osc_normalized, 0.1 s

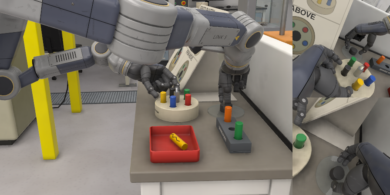R 628 13 31, 0 0 -100, 31 95 0, 44, tips 15 17 124, 24 77 125, 6 76 125, -10 41 66, -21 39 60. L 474 78 53, 30 -79 -53, -94 -34 -3, 38, tips 15 -11 125, 15 -83 126, 6 -44 74, -10 -40 66, -21 -39 59. Base. Camera 301 -734 332, 13 93 -34, 99 -15 -3

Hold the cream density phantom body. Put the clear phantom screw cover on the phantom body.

[0.001, 0.001, -0.006, 0.000, 0.000, 0.000, 0.47, 0.000, 0.050, 0.000, 0.000, -0.050, 0.000, 0.000, -0.044, 0.000, 0.000, 0.000, 0.000, 0.000, 0.000, 0.000, 0.002, -0.001, -0.024, 0.000, 0.000, 0.000, 0.22, 0.000, 0.000, 0.000, 0.000, 0.000, 0.000, 0.000, 0.000, 0.000, 0.000, 0.000, 0.000, 0.000, 0.000, 0.000, 0.000, 0.000, 0.000]
